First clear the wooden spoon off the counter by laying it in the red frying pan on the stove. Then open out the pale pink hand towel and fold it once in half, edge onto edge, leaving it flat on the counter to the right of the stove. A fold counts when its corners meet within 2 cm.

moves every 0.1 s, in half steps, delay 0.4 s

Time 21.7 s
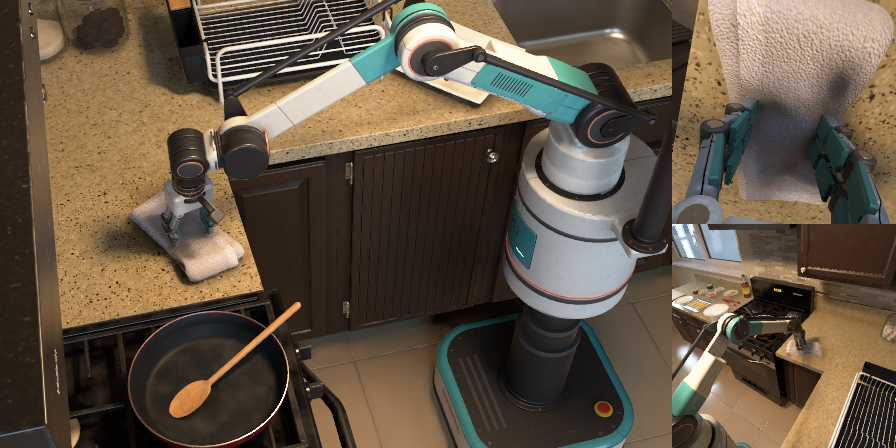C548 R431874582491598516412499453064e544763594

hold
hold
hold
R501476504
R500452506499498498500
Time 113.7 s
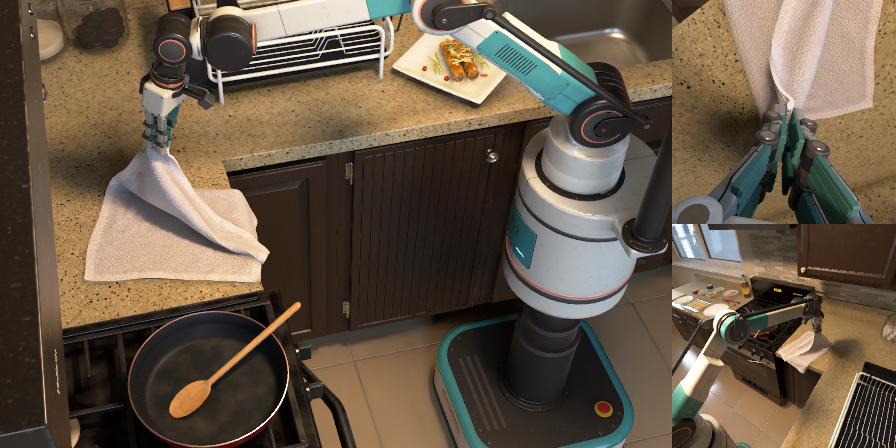C548 R412831600475597497448484416005e549753608

R462572444473546513500
R462578444474546513500
R463578446474546513500
R465574445474544513500
R466570449476542510500
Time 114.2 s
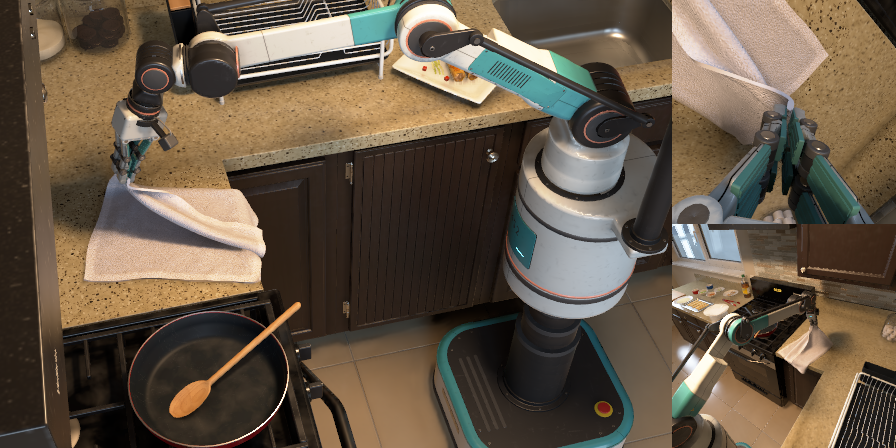C548 R400838584463593492421464451004e544761603

R475556459480534509500
R484538471486524508500
R493516487493512504500
hold
hold
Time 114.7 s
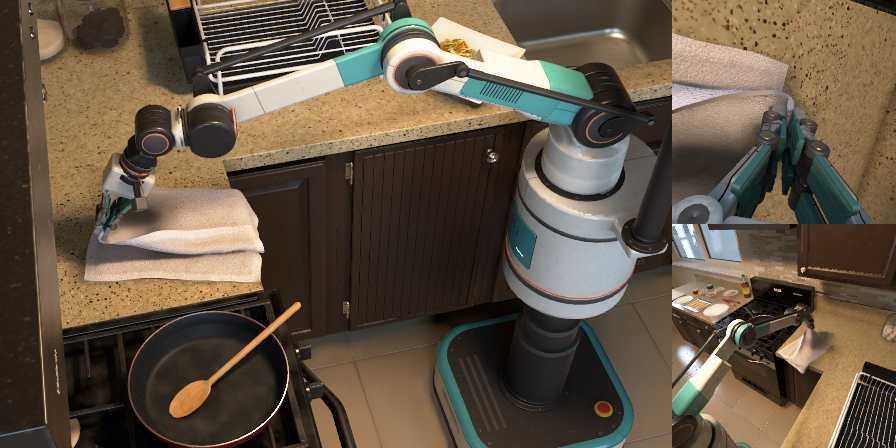C548 R389859569450586490414449496004e538774596

hold
hold
hold
hold
R501498504
hold
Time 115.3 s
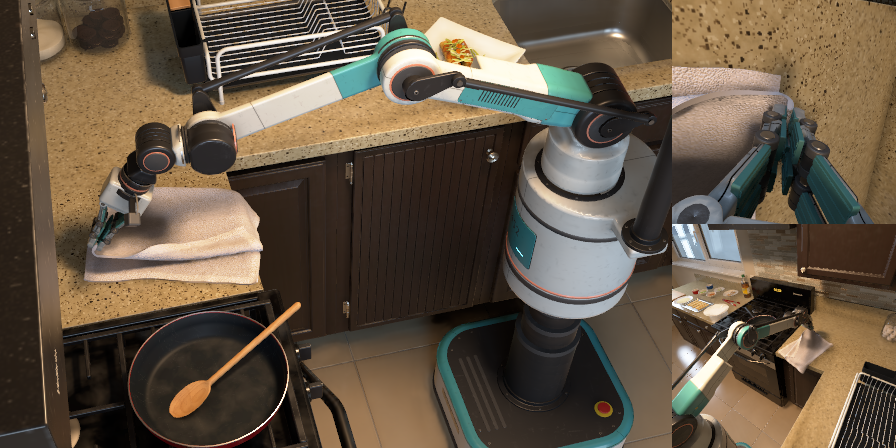C548 R388863567447584490415447505004e537778594

hold
R502496501
hold
R501506496497502503500
R497526488496502507500
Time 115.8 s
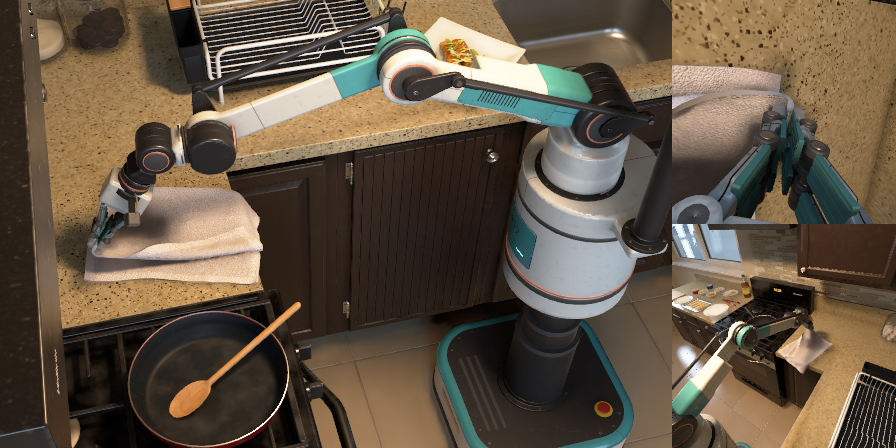C548 R388863567447584490415447505004e537778594

R493540483496500509500
R493544481496500509500
R496538485496500507500
R499532488
R498518494500500500510
R499500498
R502488501500500500522
